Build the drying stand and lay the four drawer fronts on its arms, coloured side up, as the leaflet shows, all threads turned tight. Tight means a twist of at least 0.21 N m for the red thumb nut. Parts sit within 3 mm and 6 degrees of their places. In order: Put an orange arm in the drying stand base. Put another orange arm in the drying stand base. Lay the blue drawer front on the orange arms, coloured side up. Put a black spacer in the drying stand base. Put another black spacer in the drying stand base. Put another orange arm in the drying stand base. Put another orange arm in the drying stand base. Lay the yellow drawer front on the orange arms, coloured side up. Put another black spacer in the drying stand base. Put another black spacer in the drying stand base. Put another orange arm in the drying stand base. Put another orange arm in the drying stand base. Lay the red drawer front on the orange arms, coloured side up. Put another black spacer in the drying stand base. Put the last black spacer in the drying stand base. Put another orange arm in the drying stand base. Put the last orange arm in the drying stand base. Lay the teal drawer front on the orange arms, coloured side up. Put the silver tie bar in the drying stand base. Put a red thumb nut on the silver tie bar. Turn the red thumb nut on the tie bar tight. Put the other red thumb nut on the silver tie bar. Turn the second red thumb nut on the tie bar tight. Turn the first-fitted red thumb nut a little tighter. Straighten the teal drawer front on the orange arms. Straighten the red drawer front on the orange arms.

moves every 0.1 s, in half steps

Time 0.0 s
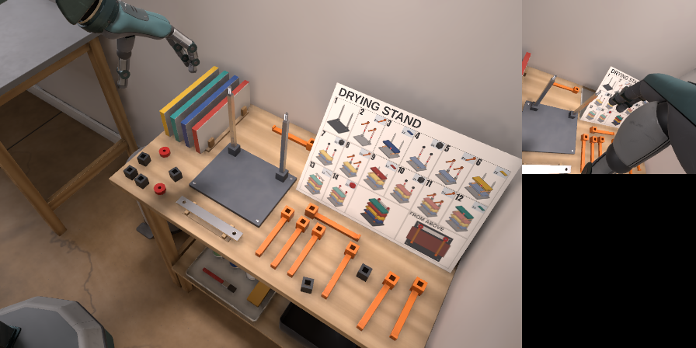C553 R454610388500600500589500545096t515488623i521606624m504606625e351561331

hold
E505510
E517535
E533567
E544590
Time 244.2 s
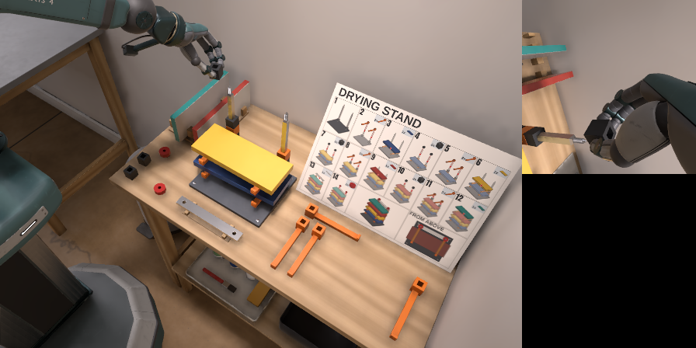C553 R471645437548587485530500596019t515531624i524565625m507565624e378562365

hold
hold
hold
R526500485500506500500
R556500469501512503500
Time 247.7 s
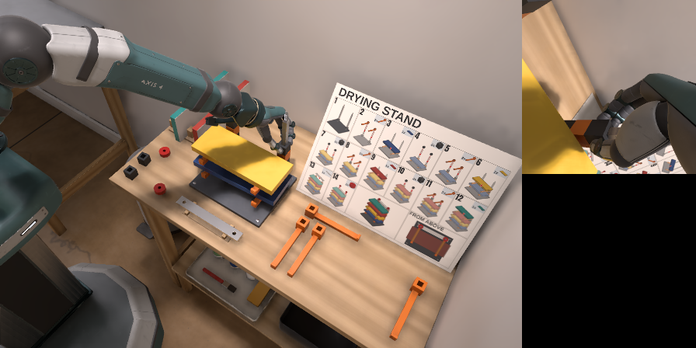C553 R512685414539589475555500583019t515531624i524565625m507565624e412588370

hold
Rt501513496i499494498m499493497
Rt501500500i500499500m500499500
Rt500498500i500502500m500502500
Rt500496500i500504500m500504500
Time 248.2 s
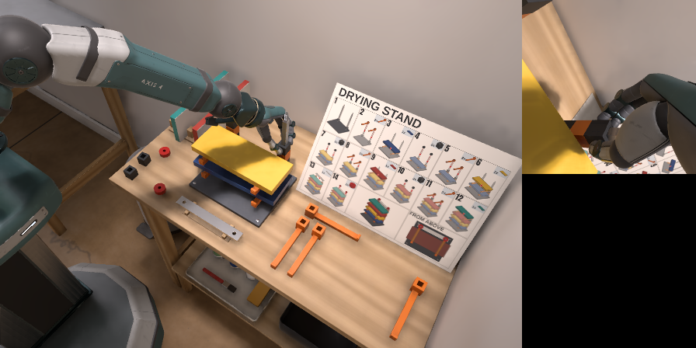C553 R512685414539589475555500583024t515528624i524567625m507566625e412588370

Rt500489500i500511500m500511500
Rt500488500i500511500m500512500
Rt500492500i500506500m500507500
hold
hold
hold
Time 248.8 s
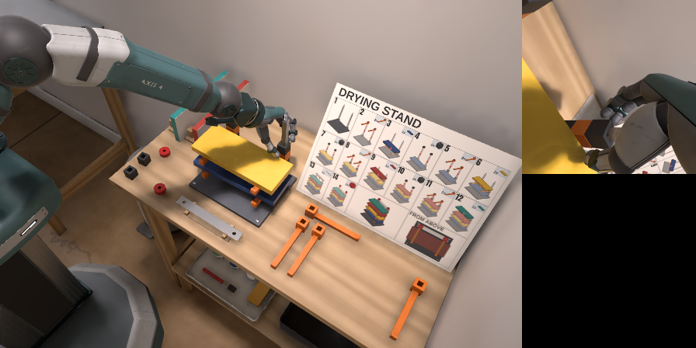C553 R512685414539589475555500583045t515517624i524577625m507577625e412588370

R497494501
R492482504
R486470506500498500500
R479460506
R470460497500498500500
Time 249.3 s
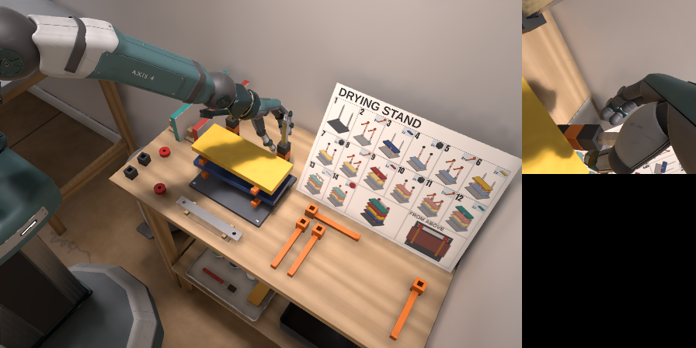C553 R508679415539589475554500584046t515516624i524577625m507577625e409584370

R453464481
R440472463499500497500
R430482447
R434490442498502499500
R443492447498502499500
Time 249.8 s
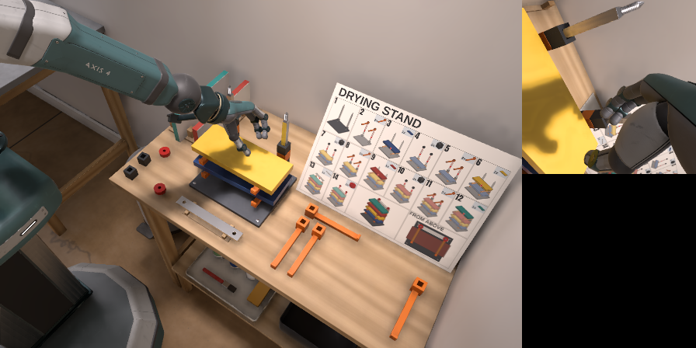C553 R493673404541588474554499584046t515516624i524577625m507577625e397571364

R461494463
R481498481
hold
hold
hold
R500500500
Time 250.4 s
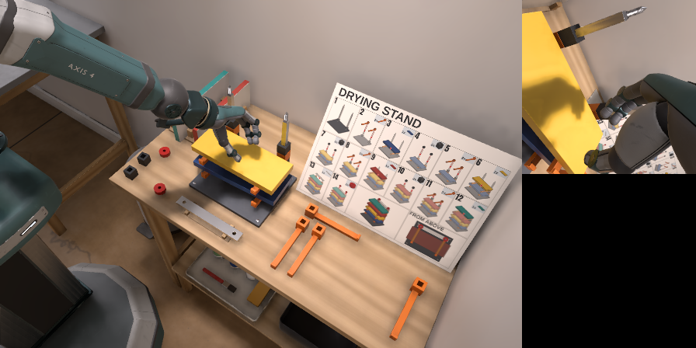C553 R489673401541588474555500584046t515516624i524577625m507577625e393568361

hold
B505500500
B514500500
B524500500
B534500500
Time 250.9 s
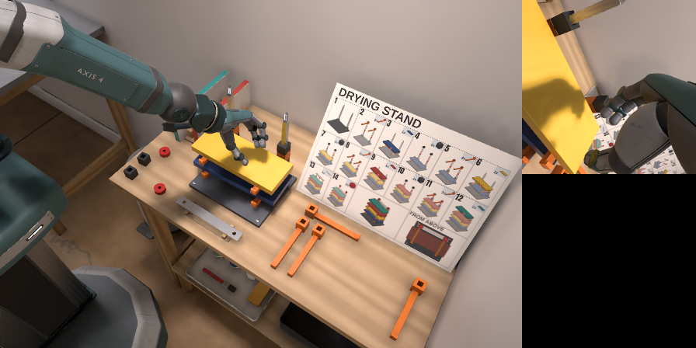C553 R493673398541588474555500584046t515516624i524577625m507577625e397568358

B543500500
B551500500
B558500499
B564500499
B567500499
